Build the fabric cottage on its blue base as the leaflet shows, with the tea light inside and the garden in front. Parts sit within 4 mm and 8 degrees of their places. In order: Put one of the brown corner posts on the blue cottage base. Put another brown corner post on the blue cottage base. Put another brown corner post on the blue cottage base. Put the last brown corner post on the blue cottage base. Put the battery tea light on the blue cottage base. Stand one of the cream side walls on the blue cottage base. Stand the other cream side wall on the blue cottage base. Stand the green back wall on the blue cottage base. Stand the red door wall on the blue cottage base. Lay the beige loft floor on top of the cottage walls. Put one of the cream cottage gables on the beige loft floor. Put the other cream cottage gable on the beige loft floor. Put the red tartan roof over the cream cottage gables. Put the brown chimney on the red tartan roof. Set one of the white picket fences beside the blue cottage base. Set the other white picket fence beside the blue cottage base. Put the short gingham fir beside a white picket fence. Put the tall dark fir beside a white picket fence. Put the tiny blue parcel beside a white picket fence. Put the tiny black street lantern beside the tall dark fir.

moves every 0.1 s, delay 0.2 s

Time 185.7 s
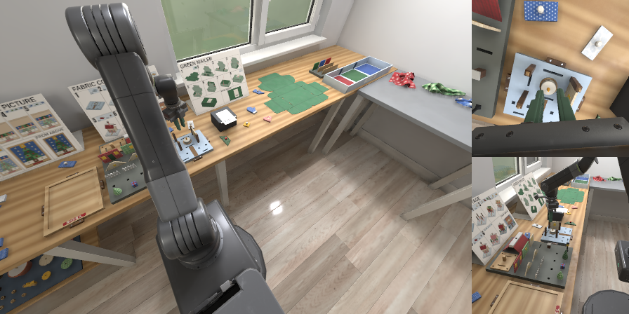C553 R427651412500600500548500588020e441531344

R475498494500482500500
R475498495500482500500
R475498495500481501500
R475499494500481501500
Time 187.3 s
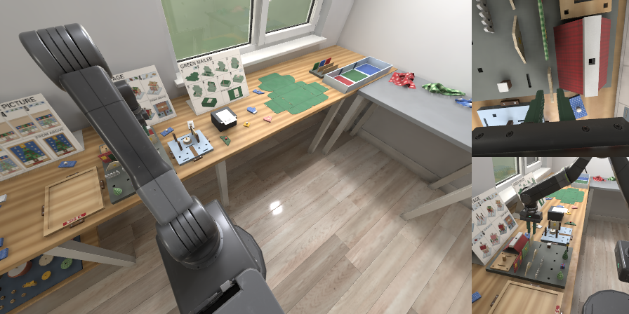C553 R387654404500600500446500584020e421538340

hold
hold
R501509499
R501519500
R501521500
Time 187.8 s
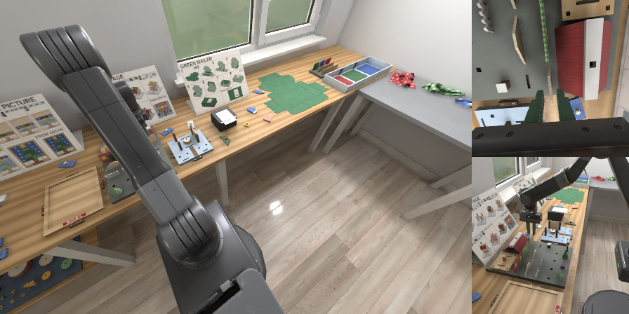C553 R386656404500600500445500583020e419539341

R501516499
R501508499
hold
hold
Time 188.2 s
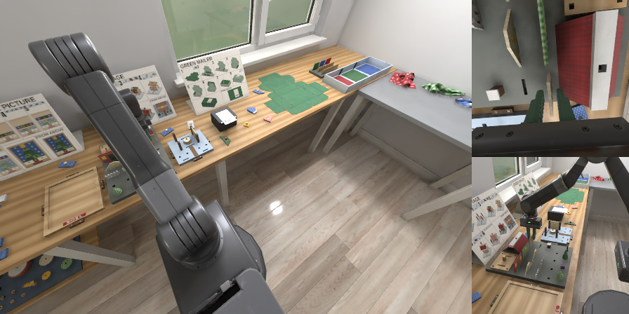C553 R386664404500600500445500584020e418542343

R500500499500499500480
hold
hold
hold
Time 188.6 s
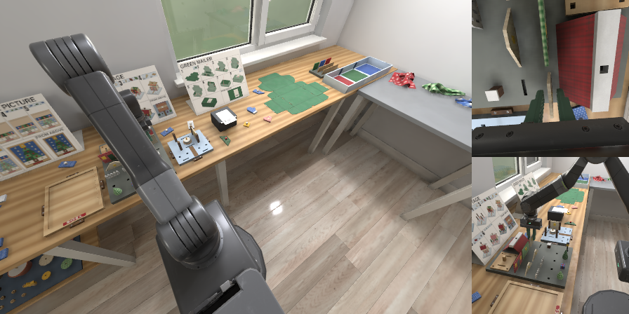C553 R386664404500600500444500583012e417543343

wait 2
R501497500
R501491500
R501485499500502501500
R505482498500507500500
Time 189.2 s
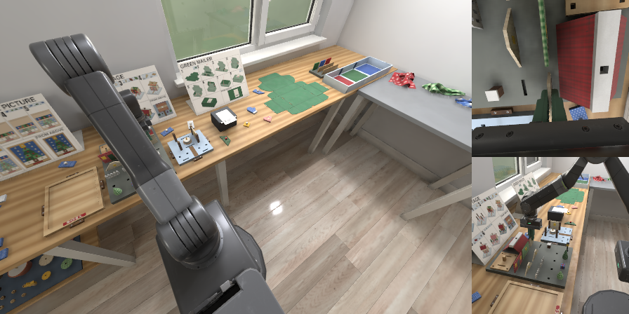C553 R386664404500600500444500583004e417543343

R510482499500513500500
R514484499500516500500
R518486498500517500500
R520488498500518500500
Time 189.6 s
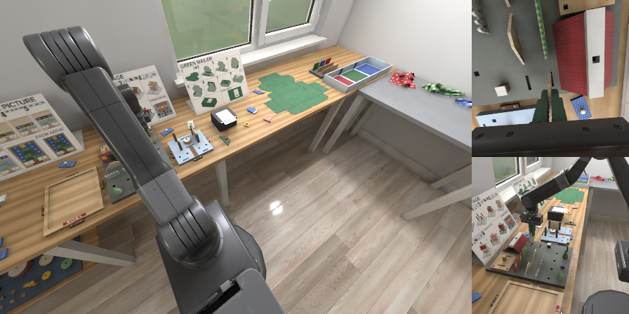C553 R389656404500600500456500590004e422537340

R521488498500518500500
R521489497500518500500
R522490497500518500500
R522492498500518500500
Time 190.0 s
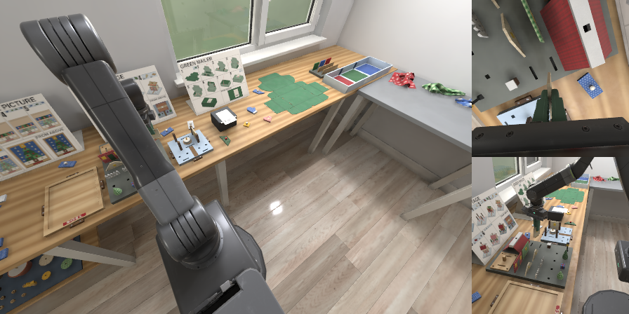C553 R397651404500600500479500598004e426533338

R522492498499518500500
R522493498499518499500
R523493497500518499500
R523494497500518500500
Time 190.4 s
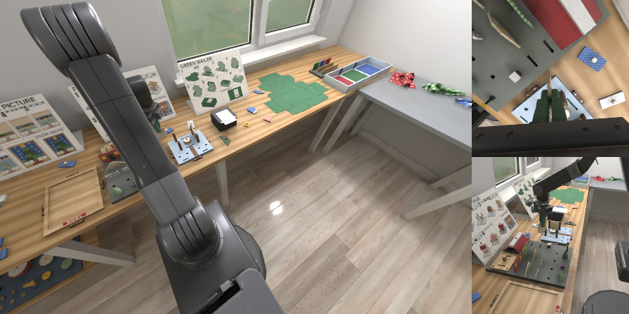C553 R406648403499600500507500600004e432529337

R523496497500518500500
R522499498500518500500
R521503498500517500500
R514508498500513500500
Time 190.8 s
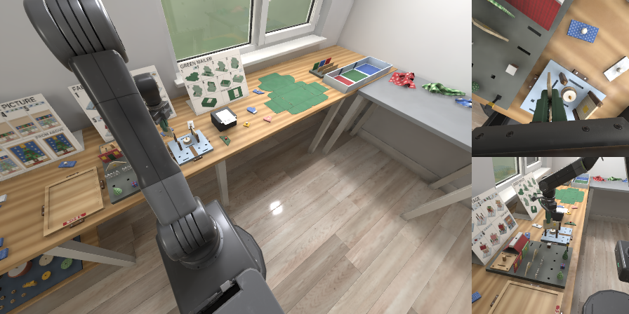C553 R416645402500600500535500594004e438526335

R507511498500508499500
R502508499
hold
hold
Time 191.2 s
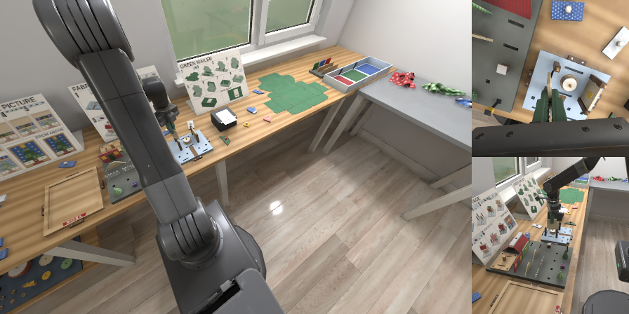C553 R422649402500600500553500585004e439526337

R501499499501500501500
hold
R500499499500500500500
hold
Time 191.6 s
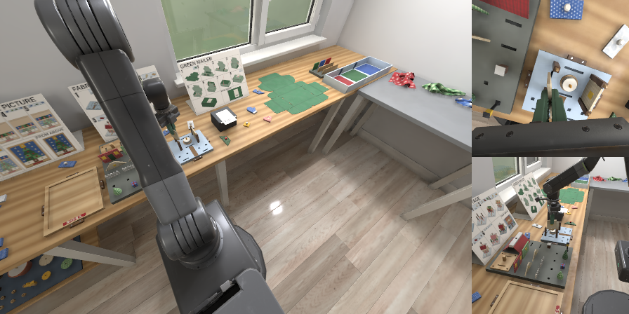C553 R423650402500600500553500585004e440527337

hold
R501503500500507500500
R501507500500514500500
R500511500500517500500
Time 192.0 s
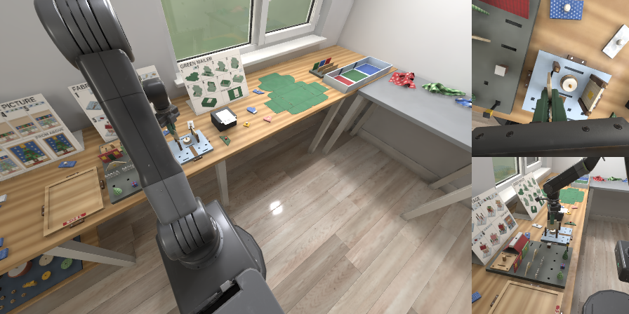C553 R422649402500600500553500585004e439527337

R500512499500518500500
R500513498500518500500
R501514499500517500500
R501514499500511500500
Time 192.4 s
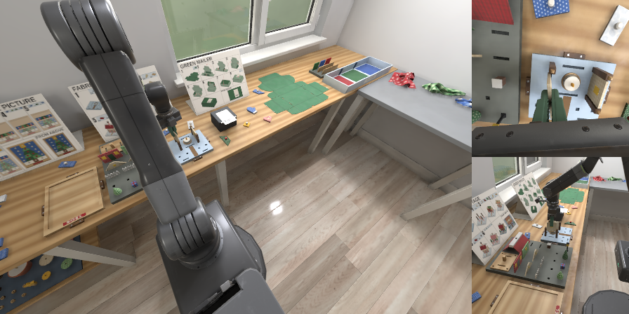C553 R422654402500600500572500569004e438529339

R500513499
R500510499501501501500
R500507499
R500506499500500500500
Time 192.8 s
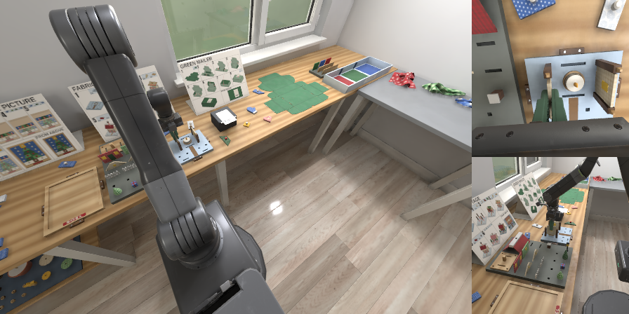C553 R423661402500600500583500556004e436532343

R500506500
hold
R500500499
hold
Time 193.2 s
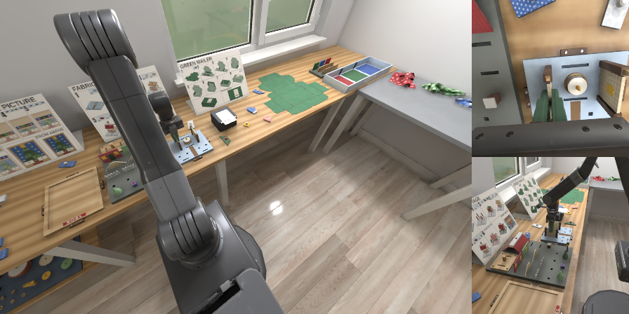C553 R422664402500600500583500556004e435533345

hold
R501500499500500500511
hold
hold
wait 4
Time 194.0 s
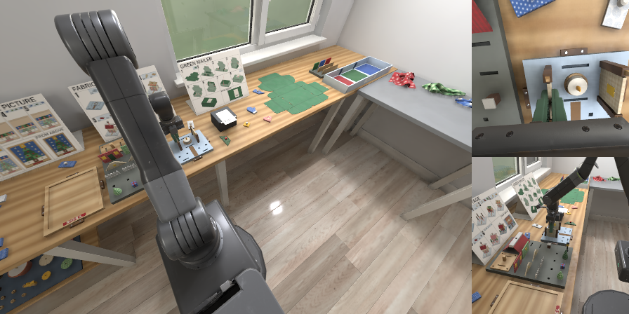C553 R423664402500600500583500556012e435534345

hold
R500496500
R499483500500499500500
R498471499500497500500
R491473497501490500500
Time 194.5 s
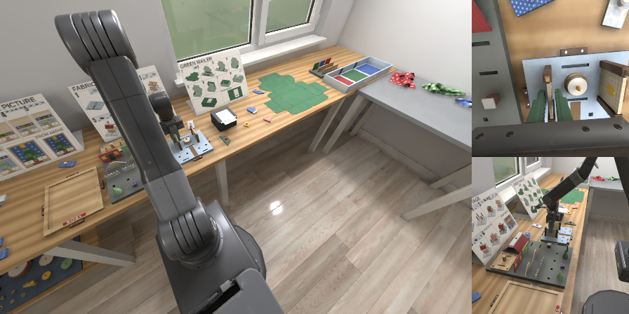C553 R423663402500600500583500556015e436532343

R482483495500484500505
R477490495500481500500
R476493495500481500500
R476495495500481500500
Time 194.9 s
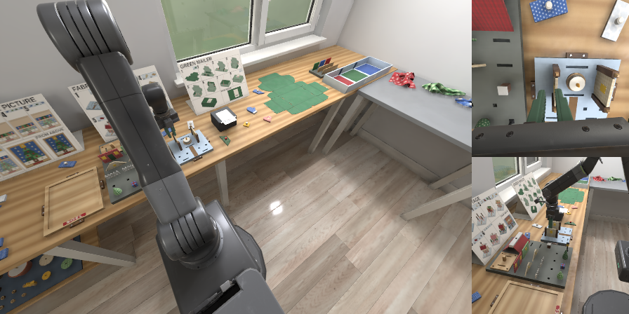C553 R418653401500600500574500567015e436529339

R476496495500481500500
R476496495500481500500
R476497494500481500500
R476498494500481501500
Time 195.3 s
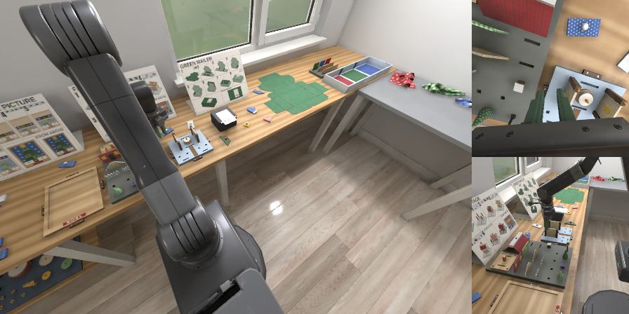C553 R408651399500600500551500586020e432529336

R475497495500482501500
R476498495500482500500
R476499495500481500500
R475499495500481500500
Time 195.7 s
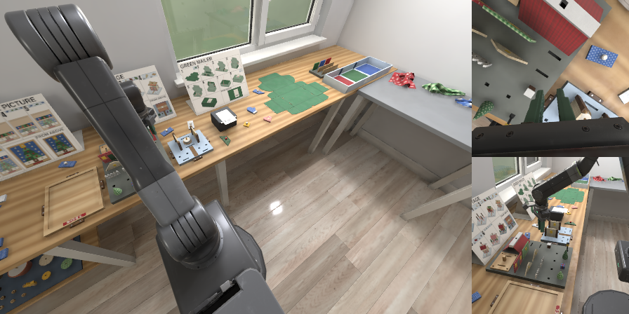C553 R395650397500600500521500598020e426531334

R475500495500481500500
R476500495500481501500
R476500495500481501500
R476502495500481500500
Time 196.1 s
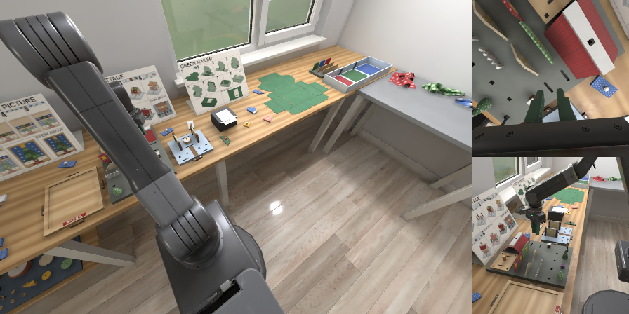C553 R385650395500600500495500600020e421533333

R476503495500482500500
R477504495500482500500
R479505495500482501500
R484507496500485501500
